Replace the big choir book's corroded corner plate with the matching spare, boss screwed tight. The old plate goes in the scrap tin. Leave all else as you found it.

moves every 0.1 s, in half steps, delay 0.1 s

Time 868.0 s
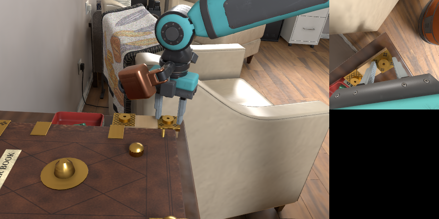C532 R508608415500600500594500467045

R502498499500500500463
hold
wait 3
R502484499
R501466497500498500500
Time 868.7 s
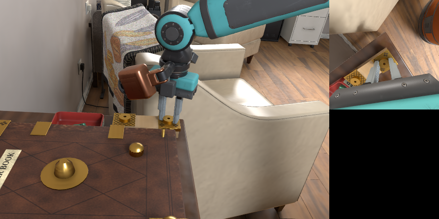C532 R508608414500600500594500467026

R500430489500488500500
R500400475500476500500
R496376449500450500500
R492368423500424500500
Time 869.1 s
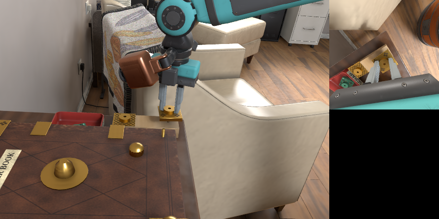C532 R508597412500600500597500475026

R490386398500396500500
R489414383500378500500
R488450373498370500500
R487474371498368500500
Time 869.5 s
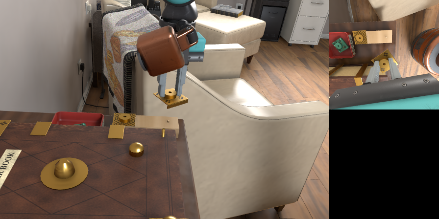C532 R506580396500600501595500532026

R488492380498376499500
R491498393500390500500
R494506419500416500500
R497512443500442500500
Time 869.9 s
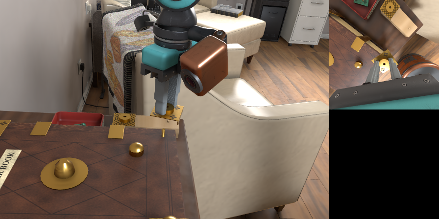C532 R504578377500600500552500585026

R498518471499468498500
R501518487
R500514496
R502508499
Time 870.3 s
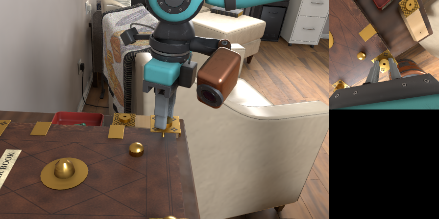C532 R503581371501600500534500594026

hold
hold
R502498499
hold
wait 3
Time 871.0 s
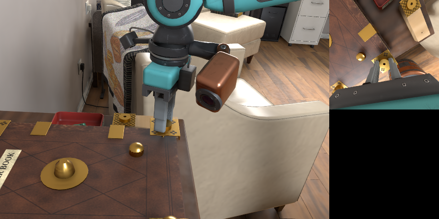C532 R503583371501600500534500594026

R503498501
R503500501
R503504501
R504504499
R504504499
hold
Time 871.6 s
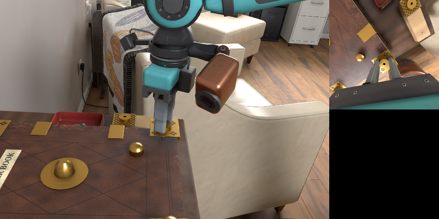C532 R503584372501600500534500594026

R502500499
hold
hold
hold
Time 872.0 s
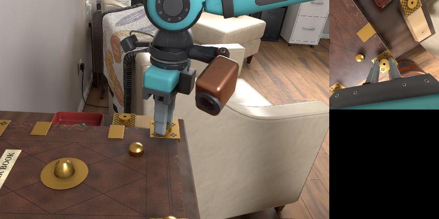C532 R503584372501600500534500594026

hold
R502500499
R502506499
R502512499
R504514499
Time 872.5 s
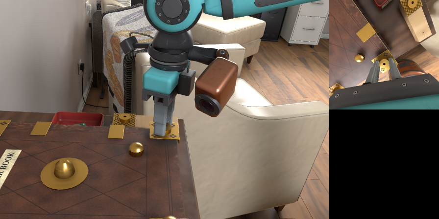C532 R503585372501600500534500594026

R504512499
R504508499
R503504501
hold
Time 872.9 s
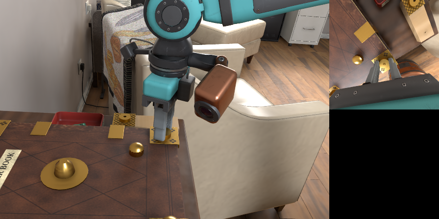C532 R503588371501600500534500594026

hold
R502500499
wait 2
R502500499500500500519
hold
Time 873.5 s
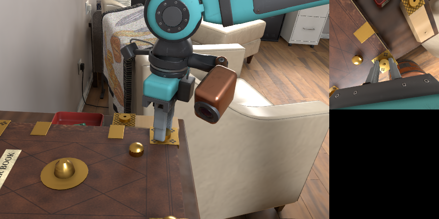C532 R503588372500600500534500594026

hold
hold
R504488499
R502476499
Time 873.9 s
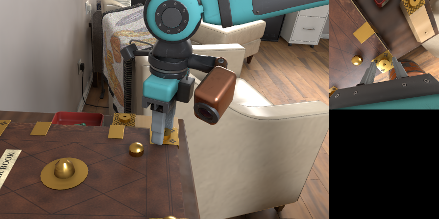C532 R503588372500600500534500594045

R502464499
R502460499
R500468496
R494480489
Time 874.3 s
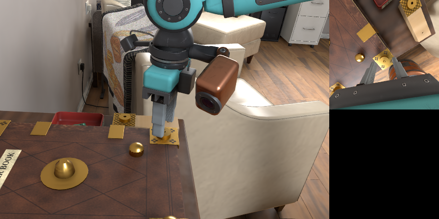C532 R503583372500600500534500594045

R483490477
R468496461500502500500
R459498447
R453498439501504502500
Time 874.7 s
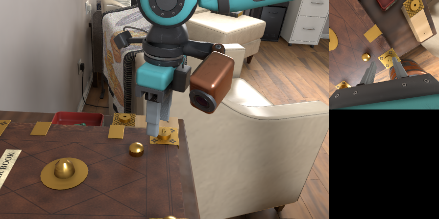C532 R500582368501600500535500594045

R457496446
R469498460
R482498475
R492498486
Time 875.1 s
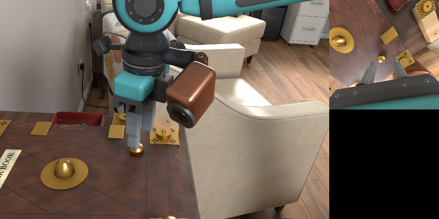C532 R493582359500600501536500593045

R497498493
hold
hold
R499498496
R497500493
